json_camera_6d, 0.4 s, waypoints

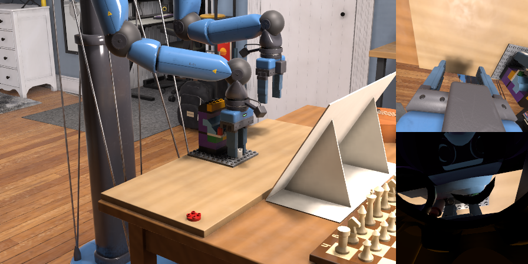R 109 52 1508, 1 95 31, 63 -25 74, 30. L 222 -110 1655, 2 95 31, -62 25 -74, 73. Base. Camera 561, -1 -95 -31
{"right": {"position": [0.109, 0.052, 1.508], "rotation": [-0.779, -0.183, 0.600, 0.627, -0.247, 0.739], "gripper": 0.030}, "left": {"position": [0.222, -0.110, 1.655], "rotation": [0.786, 0.177, -0.592, -0.618, 0.253, -0.744], "gripper": 0.073}, "base": [0.000, 0.000, 0.000]}

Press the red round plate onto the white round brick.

{"right": {"position": [0.109, 0.045, 1.506], "rotation": [-0.779, -0.183, 0.600, 0.627, -0.248, 0.739], "gripper": 0.040}, "left": {"position": [0.222, -0.110, 1.655], "rotation": [0.786, 0.177, -0.592, -0.618, 0.253, -0.744], "gripper": 0.073}, "base": [0.000, 0.000, 0.000]}
